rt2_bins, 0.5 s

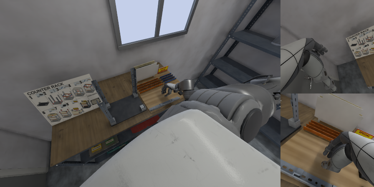R 335 -548 913, 7 25 -97, 96 -27 0, 18, tips 16 33 134, 24 67 136, 7 68 135, -11 68 132. L 537 440 1434, 0 0 -100, -100 0 0, 104, tips 9 10 133, 25 -112 135, 7 -113 135, -11 -113 131. Base. Head -42 53. Camera 109 -50 1591, 44 -40 -80, -67 -74 0

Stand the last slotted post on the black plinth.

0 83 147 122 127 128 123 211 128 128 128 128 128 128 128 128 128 128 128 128 127 129 128 128 128 128 0 128 128 128 128 128 128 128 128 128 128 128 128 128 128 128 128 128
